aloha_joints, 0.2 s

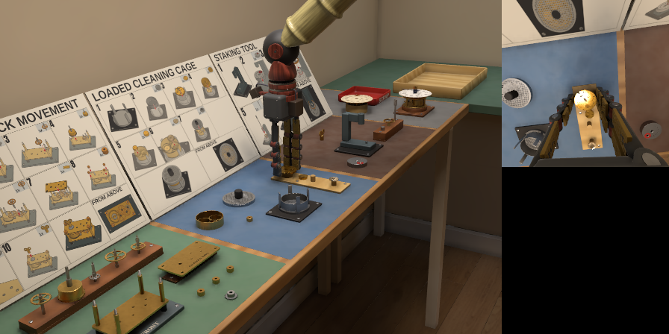R joints 1 57 -3 77 0 49 -162, 768 -18 36, 0 0 -100, -32 -95 0, 46. Torso joints 266. Base. Camera 367 1272 562, 33 -87 -37, -94 -33 -5
[0.025, 0.989, -0.051, 1.349, -0.003, 0.847, -2.835, 0.35, 0.266, 0.000, 0.000, 0.000]

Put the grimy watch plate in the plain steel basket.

[0.016, 0.954, -0.055, 1.367, -0.003, 0.868, -2.826, 0.32, 0.266, 0.000, 0.000, 0.000]
